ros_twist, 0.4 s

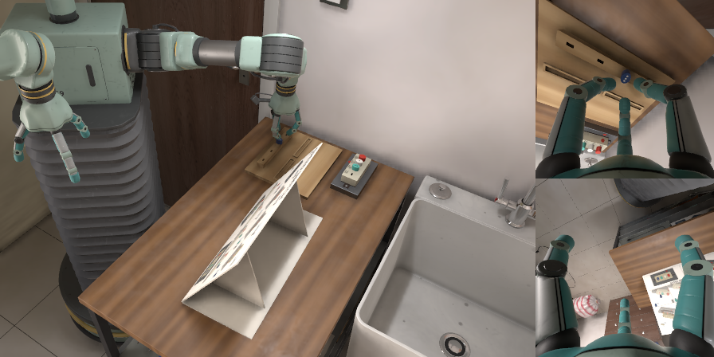R 382 22 1176, 0 0 -100, 0 100 0, 142, tips 0 -82 147, 71 41 147, -71 41 147. L 26 575 928, 1 0 -100, -93 -38 -1, 29, tips 0 23 147, 20 -12 147, -19 -11 146. Base. Camera 1175 326 1853, -71 13 -70, 13 99 6

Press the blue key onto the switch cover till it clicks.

right_twist: {linear: {x: 0.001, y: 0.001, z: 0.000}, angular: {x: 0.00, y: 0.00, z: 0.00}}
right_gripper: {position: 0.142}
right_thumb: {thumb_x: 0.000, thumb_y: 0.000, thumb_z: 0.000}
right_index: {index_x: 0.000, index_y: 0.000, index_z: 0.000}
right_middle: {middle_x: 0.000, middle_y: 0.000, middle_z: 0.000}
left_twist: {linear: {x: -0.001, y: -0.003, z: -0.016}, angular: {x: 0.00, y: 0.01, z: 0.00}}
left_gripper: {position: 0.030}
left_thumb: {thumb_x: 0.000, thumb_y: 0.000, thumb_z: 0.000}
left_index: {index_x: 0.000, index_y: 0.000, index_z: 0.000}
left_middle: {middle_x: 0.000, middle_y: 0.000, middle_z: 0.000}
cmd_vel: {linear: {x: 0.000, y: 0.000}, angular: {z: 0.000}}
